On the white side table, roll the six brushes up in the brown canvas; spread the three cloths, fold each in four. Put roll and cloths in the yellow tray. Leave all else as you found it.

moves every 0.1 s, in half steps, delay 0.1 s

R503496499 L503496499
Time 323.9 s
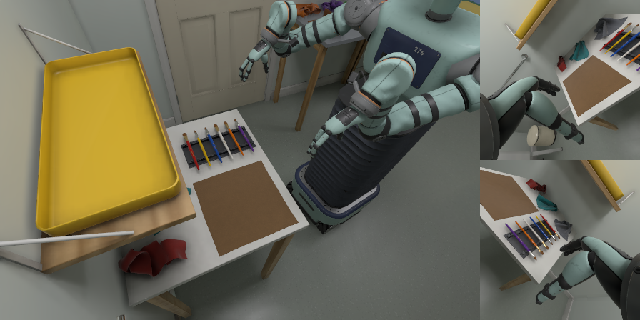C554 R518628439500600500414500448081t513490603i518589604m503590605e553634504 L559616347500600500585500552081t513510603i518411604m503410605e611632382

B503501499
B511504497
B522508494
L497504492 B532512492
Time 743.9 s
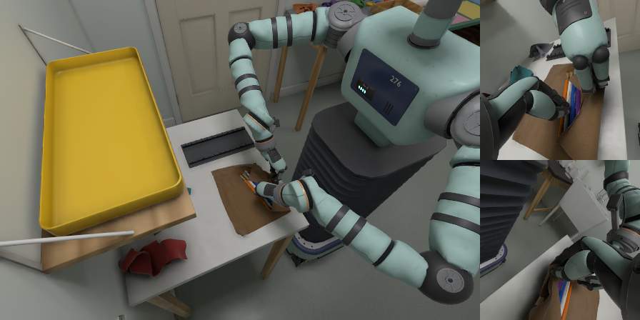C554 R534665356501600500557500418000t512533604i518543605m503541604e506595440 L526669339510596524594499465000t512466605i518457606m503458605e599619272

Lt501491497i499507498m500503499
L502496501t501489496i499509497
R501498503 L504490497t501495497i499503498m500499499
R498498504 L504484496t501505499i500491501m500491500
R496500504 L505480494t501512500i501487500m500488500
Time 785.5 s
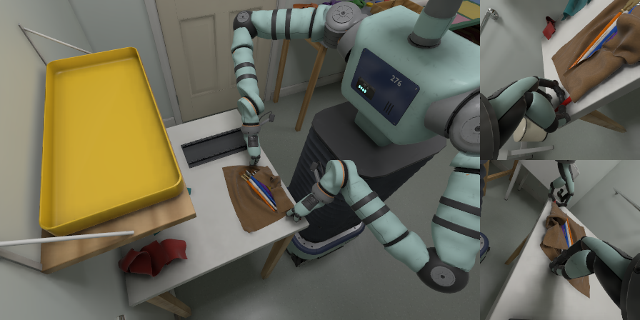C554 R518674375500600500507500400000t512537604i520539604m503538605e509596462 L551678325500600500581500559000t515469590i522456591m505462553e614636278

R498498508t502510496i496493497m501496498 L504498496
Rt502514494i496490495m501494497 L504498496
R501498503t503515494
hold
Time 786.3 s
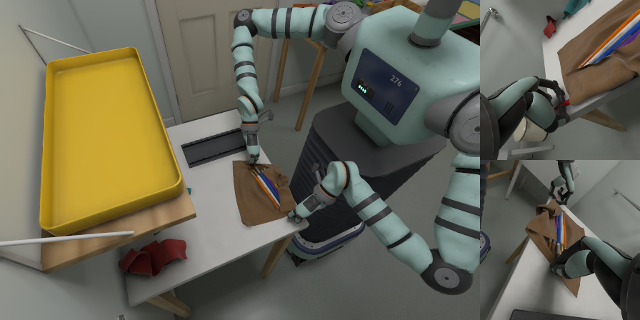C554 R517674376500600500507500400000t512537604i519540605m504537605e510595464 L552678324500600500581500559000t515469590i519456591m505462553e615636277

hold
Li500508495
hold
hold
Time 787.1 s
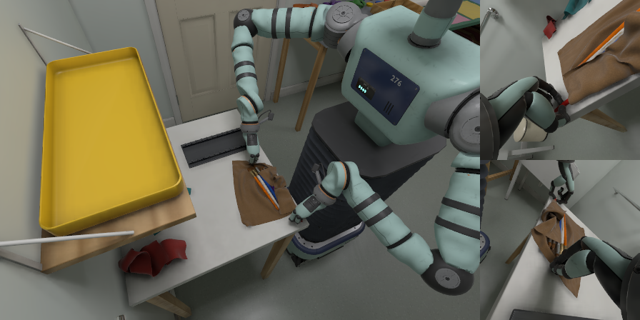C554 R517674376500600500507500400000t512538604i519539605m504537605e510595464 L552678324500600500581500559000t515469590i518456591m505462553e615636277

Li498508494
hold
hold
hold
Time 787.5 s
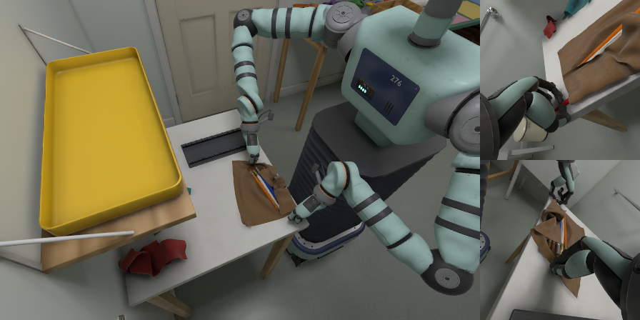C554 R517674376500600500507500400000t512538604i519539605m504538605e510595464 L552678324500600500581500559000t516469590i518455591m505462553e615636277

hold
hold
hold
hold
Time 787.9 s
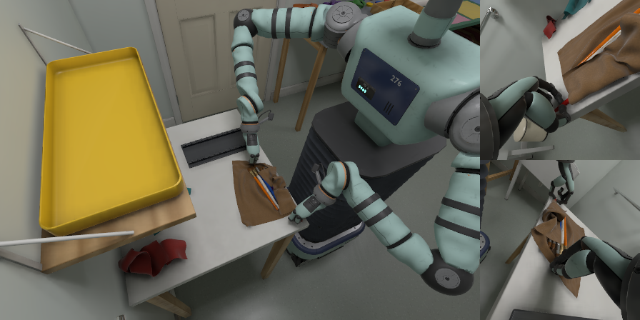C554 R517674376500600500507500400000t512538604i519539605m504537605e510595464 L552678324500600500581500559000t516469590i518455591m505462553e615636277

hold
hold
hold
hold
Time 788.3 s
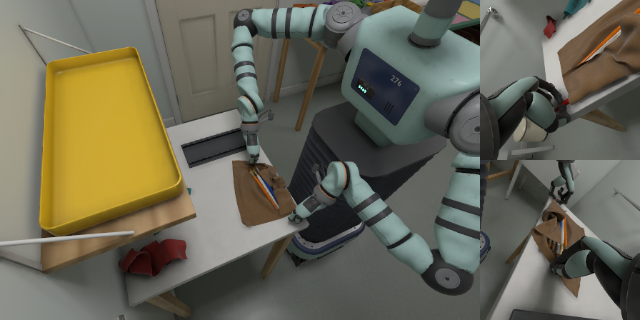C554 R517674376500600500507500400000t512538604i519539605m504537605e510595464 L552678324500600500581500559000t516469590i518455591m505462553e615636277

hold
hold
hold
hold
hold
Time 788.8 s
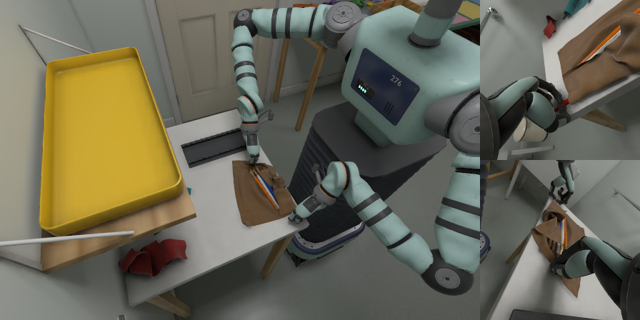C554 R517674376500600500507500400000t512538604i519539605m504537605e510595464 L552678324500600500581500559000t516469590i518455591m505462553e615636277

hold
hold
hold
hold
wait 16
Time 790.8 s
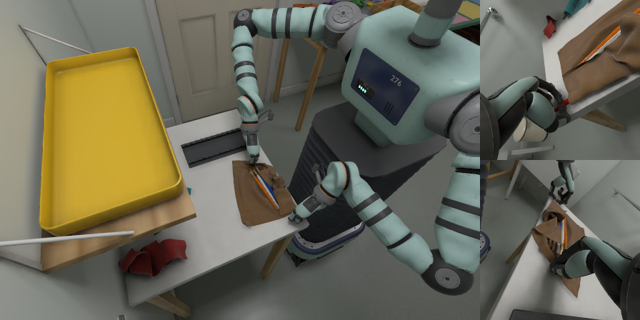C554 R517674376500600500507500400000t512538604i519539605m504537605e510595464 L552678324500600500581500559000t516469589i518455591m505462553e615636277

hold
R504486502t502512495i497491496m500496498
R503474504t501503498i498499499m500504500
R503472504t501491500i499510501m499510500
R504476504t501496501i500503500m500505500
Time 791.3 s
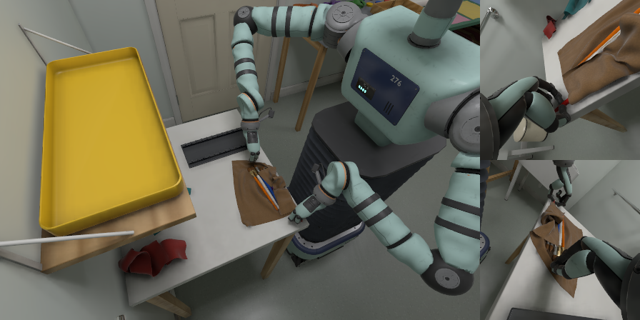C554 R517671377500600500507500400000t512537604i518542605m504540605e510593464 L552678324500600500581500559000t516469589i518455591m505462553e615636277

R505484503500502500500t501493501i500506500m500508500
R506492501497506501500t500491501i500509500m500511500
R511498501495508502500t500486500i500515500m500516500
R515498501494512504500t500483500i500517500m500517500
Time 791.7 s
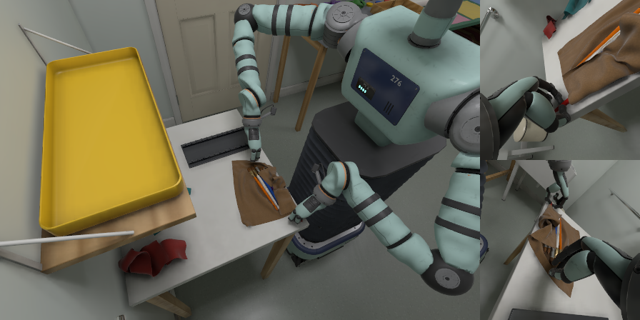C554 R518668377499600498504499400010t513528605i518551605m504551605e510592466 L552678324500600500581500559000t516469589i518455591m505462553e615636277

R518498500492516503500
R518498500489520504500
R521498499488524505500
R521498497487526504500
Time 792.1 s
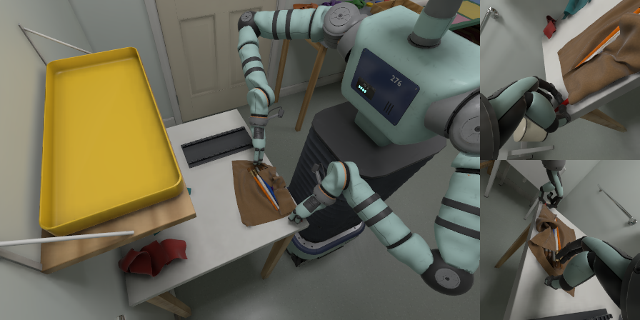C554 R522668377496600492491492401039t513514604i518565605m504565605e513600471 L552678324500600500581500559000t516469589i518455591m505462553e615636277

R523498498486526506500
R523498498486528506500
R524498496486530506500
R524498496486530506500
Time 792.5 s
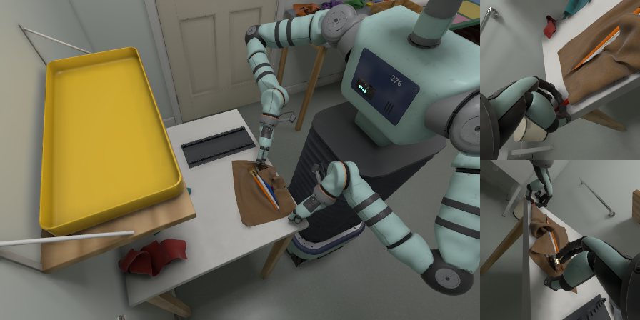C554 R526668376490598484470481406040t513513604i518565605m504565605e520613476 L552678324500600500581500559000t516469589i518455591m505462553e615636277

R524498496484530505500
R525498495485530508500e547568501
R525498495486528506500
R522500496487526507500
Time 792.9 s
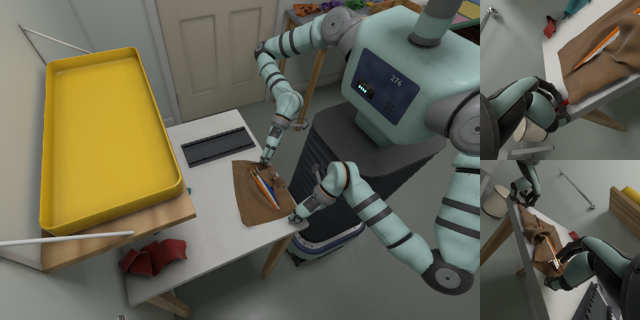C554 R531668375481595476451469418040t513513604i518565605m504565605e530628477 L552678324500600500581500559000t516469589i518455591m505462553e615636277

R520498496488524505500
R521498495489522504500
R519500494491518504500
R513500496493514505500
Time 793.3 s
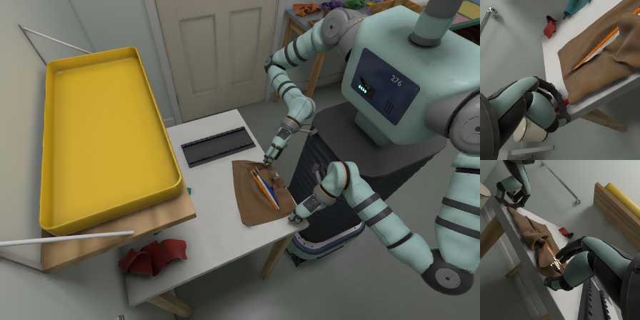C554 R535668373474592472439461431040t513513604i518565605m504565605e542641475 L552678324500600500581500559000t516469589i518455591m505462553e615636277

R511498496495510502500
R509498496497506501500
R507502495
R504508496
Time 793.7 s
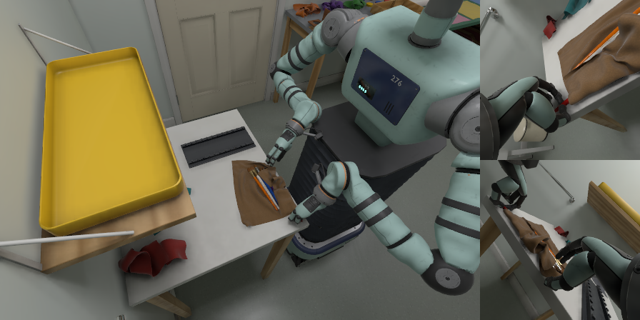C554 R536668372470591470435458437040t513513604i518565605m504565605e548646473 L552678324500600500581500559000t516469589i518455591m505462553e615636277

R502516496
R502520496e497500496
R504522496e497500496
R504522497e502502496
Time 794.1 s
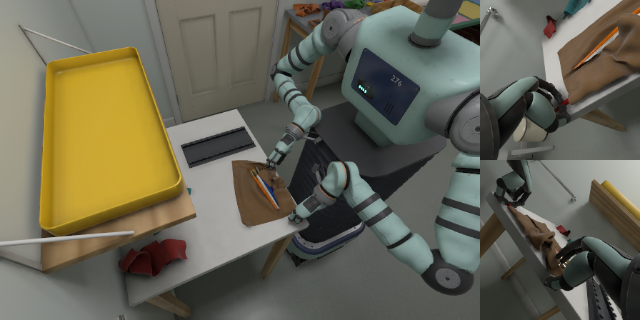C554 R537673371470591471435458437040t513513604i518565605m504565605e548647472 L552678324500600500581500559000t516469589i518455591m505462553e615636277

R503516499e501502498
R503508499
R501504498
hold
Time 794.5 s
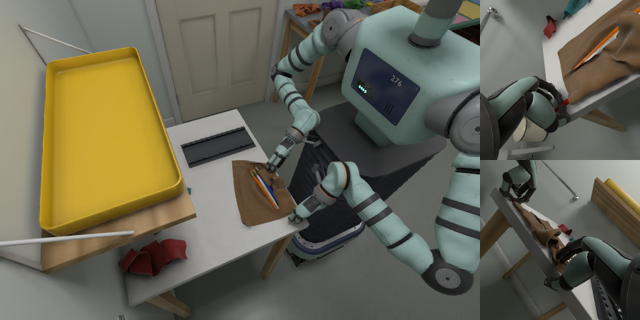C554 R537676371470591471435458437040t513513604i518565605m504565605e549647471 L552678324500600500581500559000t516469589i518455591m505462553e615636277

R502498501
hold
hold
Rm500500501
hold
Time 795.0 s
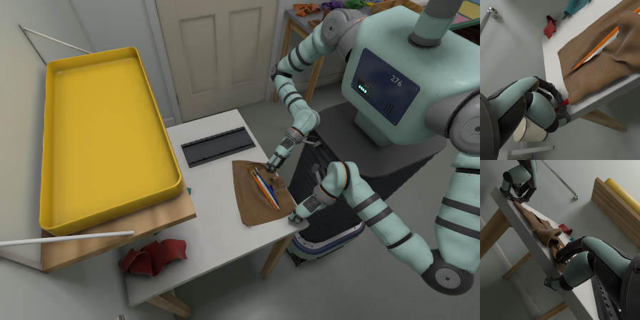C554 R537676371470591471435458437040t513513604i518565605m504566605e549647471 L552678324500600500581500559000t516469589i518455591m505462553e615636277

hold
hold
Rm499500500
hold
hold
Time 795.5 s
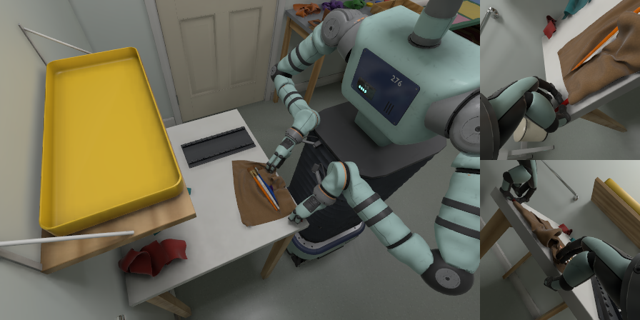C554 R537676371470591471435458437040t513513604i518565605m503566606e549647471 L552678324500600500581500559000t516469589i518455591m505462553e615636277

Rm500500499
hold
hold
hold
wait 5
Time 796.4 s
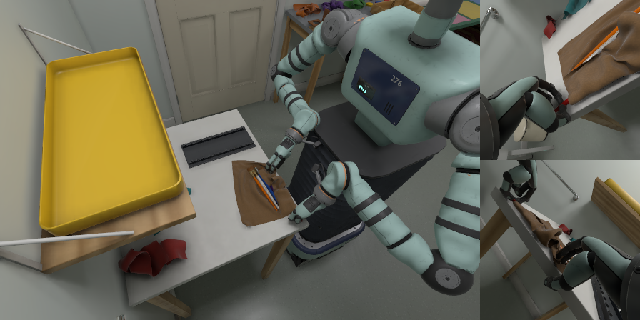C554 R537676371470591471435458437040t513513604i518565605m503566605e549647471 L552678324500600500581500559000t516469589i518455591m505462553e615636277

Lt503493498
hold
hold
hold
hold
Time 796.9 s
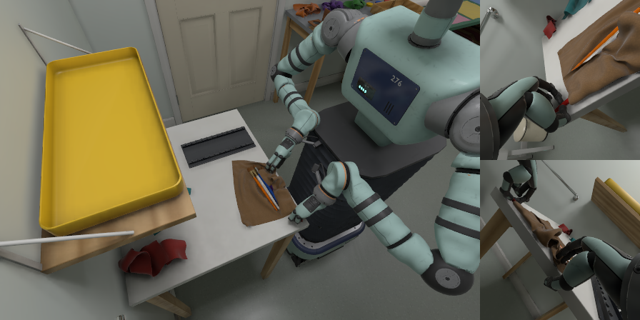C554 R537676371470591471435458437040t513513604i518565605m503566605e549647471 L552678324500600500581500559000t516469590i518455591m505462553e615636277

hold
hold
hold
hold
hold
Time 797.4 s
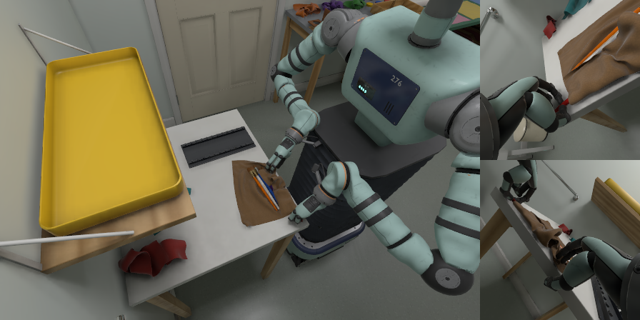C554 R537676371470591471435458437040t513513604i518565605m503566605e549647471 L552678324500600500581500559000t516469590i518455591m505462553e615636277

hold
hold
hold
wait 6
Lt503492497i500508495
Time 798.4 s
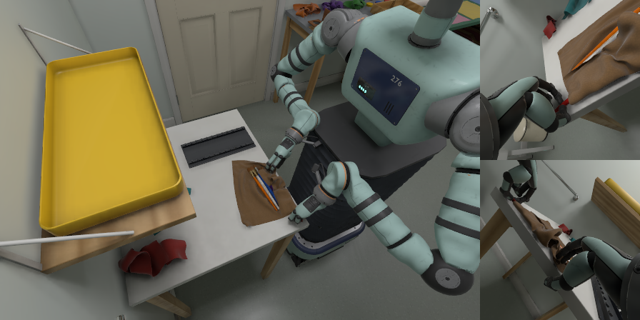C554 R537676371470591471435458437040t513513604i518565605m503566605e549647471 L552678324500600500581500559000t516469590i518455591m505462553e615636277

hold
hold
hold
hold
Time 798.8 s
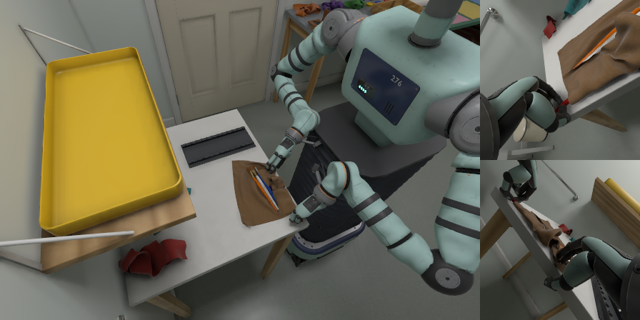C554 R537676371470591471435458437040t513513604i518565605m503566605e549647471 L552678324500600500581500559000t516469590i516455591m505462553e615636277

Rt500502500i500499500m500498500
Rt500505500i500497500m500499500
Rt500502500i500498500
Rt500503500i500498500m500499500
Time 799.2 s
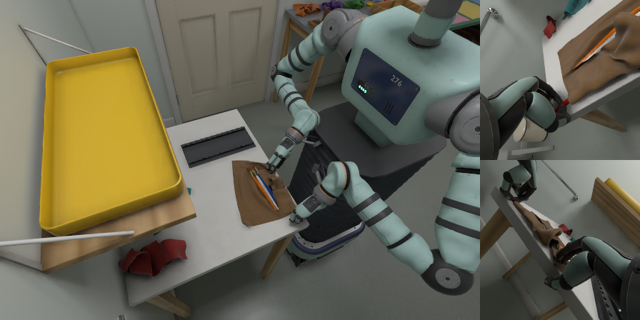C554 R537676371470591471435458437036t513515604i518564605m503565605e549647471 L552678324500600500581500559000t516469590i516455591m505462553e615636277

Rt501510498i499493499m501496500
R500496500t500503500i500497500
R500494500t500503500i500497500m500499500
R500494500t500509499i500494499m500497500
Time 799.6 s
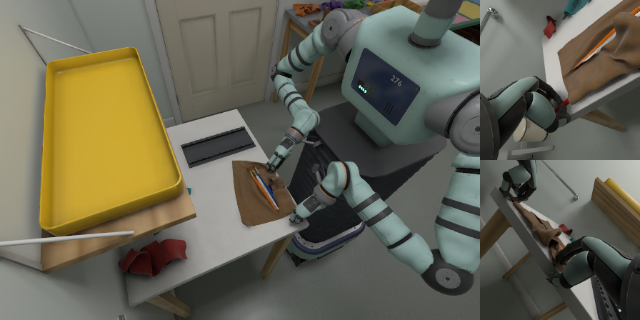C554 R537676371470591471435458437027t513521604i518560605m504562605e549647471 L552678324500600500581500559000t516469590i516455591m505462553e615636277

Rt499502500i500496500m500496500
R501494498t499501500
R501494498t500500501i500497501m500496501
R500494500m500496500
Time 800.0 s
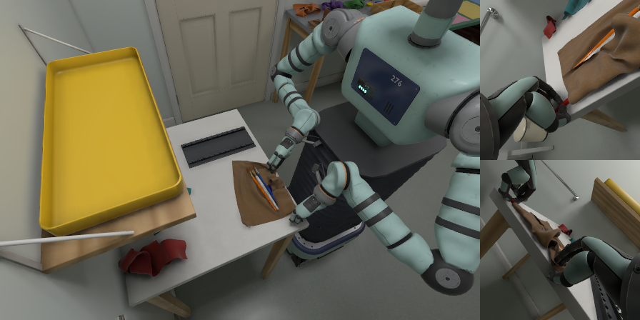C554 R537675370470591471435458437021t513524604i518556605m504558605e548647471 L552678324500600500581500559000t516469590i516455591m505462553e615636277

R500494500t500503500i500495500m500495500
Rt500504500m500495500
R501496498t500504500i500495500m500495500
R501494498t500504500m500495500
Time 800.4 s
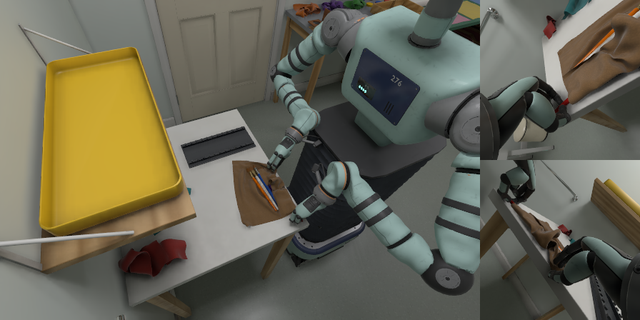C554 R537675370470591471435458437013t513527604i518551605m504553605e548647471 L552678324500600500581500559000t516469590i516455591m505462553e615636277

Rt500505498i500495498m500498499
R500494500t500508498i500494498m500497499
R501494498
hold
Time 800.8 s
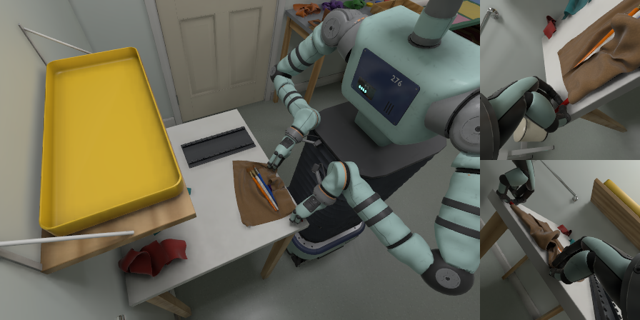C554 R536674370470591471435458437004t513531604i518545604m504549605e548647470 L552678324500600500581500559000t516469590i516455591m505462553e615636277

hold
Lt502492497
Rm500499500
hold
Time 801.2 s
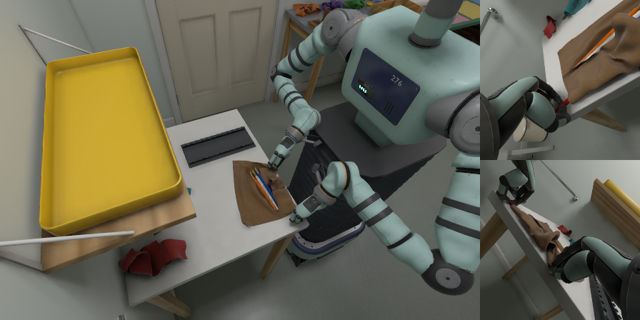C554 R537674370470591471435458437002t513531604i518544604m504548604e548648470 L552678324500600500581500559000t516469590i516455591m505462553e615636277

Ri500498500
hold
Rt500505499
Rt500506498
Rm500499500
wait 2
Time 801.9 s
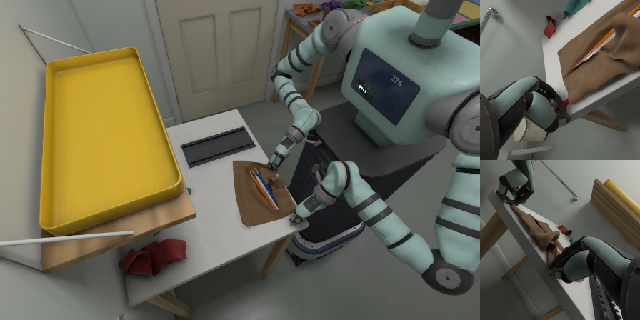C554 R537674370470591471435458437001t513531604i518544605m504546604e548648470 L552678324500600500581500559000t515469590i516455591m505462553e615636277

R497496501 L502498501
R497492501i499498499
R497490501
R496490500499500502500
R497492501t500506498i500497499
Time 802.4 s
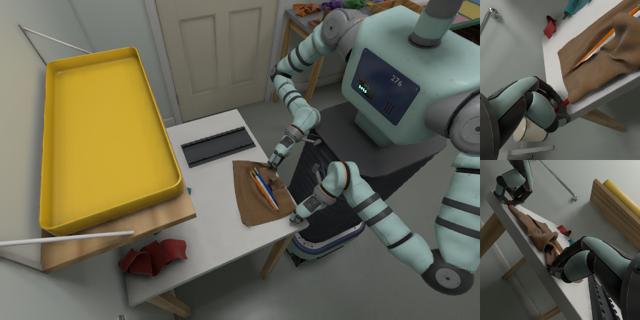C554 R536673370470591471435458437000t513533604i517544605m504546604e548647470 L552678324500600500581500559000t515469590i516455591m505462553e615636277

R501492503t501506498m500499500
R502494501t501507498i500495499
Rt501508497i500495498m500499499
Rt501509497i500494497m500498499
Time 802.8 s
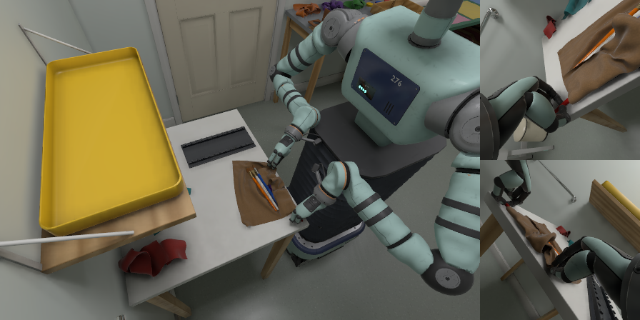C554 R536672370470591470435458437000t512534603i518544605m504546604e548647470 L552678324500600500581500559000t515469590i516455591m505462553e615636277

Rt502509497i499493497
hold
hold
hold
Ri500493497
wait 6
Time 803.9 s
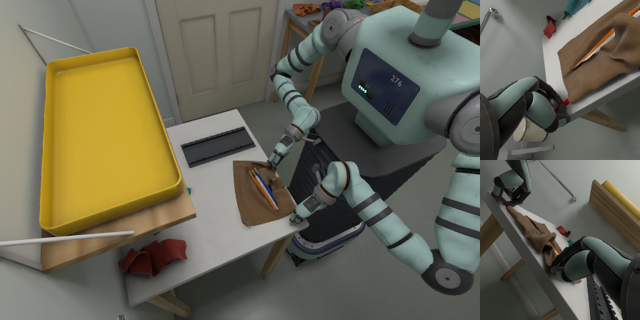C554 R536672370470591470435458437000t512535603i518545605m504545604e548647470 L552678324500600500581500559000t515469590i516455591m505462553e615636277

hold
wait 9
Lt501492497
hold
hold
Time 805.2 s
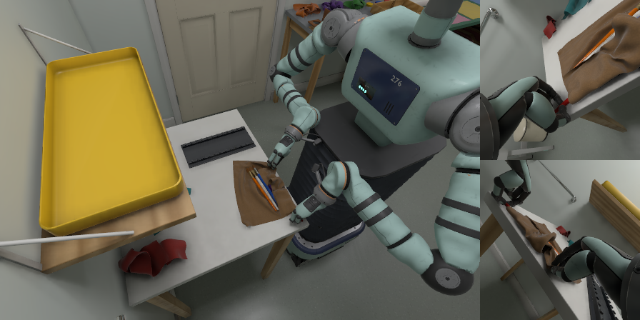C554 R536672370470591470435458437000t512535603i518545605m504545604e548647470 L552678324500600500581500559000t515469590i516455591m505462553e615636277

hold
hold
hold
hold
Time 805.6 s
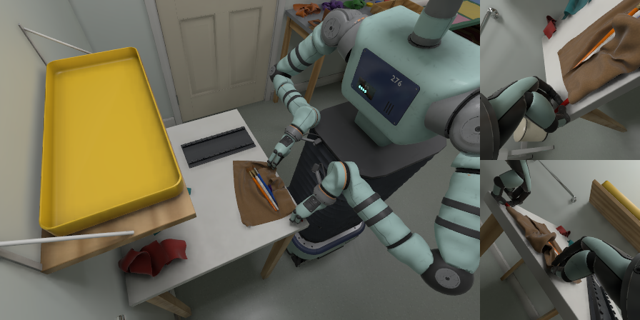C554 R536672370470591470435458437000t512535603i518545605m504545604e548647470 L552678324500600500581500559000t515469590i516455591m505462553e615636277

hold
hold
hold
hold
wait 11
